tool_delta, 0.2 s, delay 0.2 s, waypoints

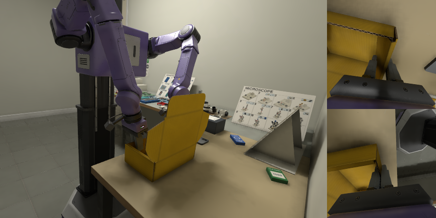R -69 313 601, 18 97 19, -73 0 69, 7. L 101 310 664, 12 95 -29, 69 13 71, 28. Base. Camera 1106, 2 25 97, 100 -9 0

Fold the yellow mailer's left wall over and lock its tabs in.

R500500500500500500493 L505503517487472505499 B500500500
